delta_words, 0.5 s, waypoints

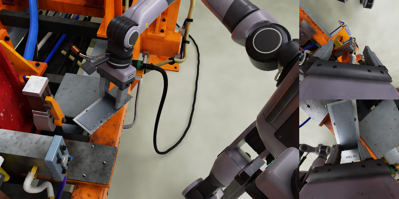R -62 563 454, -14 97 -19, -78 1 62, 52. L 168 323 65, 0 100 0, 62 0 -79, 94. Camera 641, 7 78 63, 100 -9 0

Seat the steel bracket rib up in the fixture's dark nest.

R left 5 up 1 near 105 cw 31 close 10 L right 0 tipaway 0
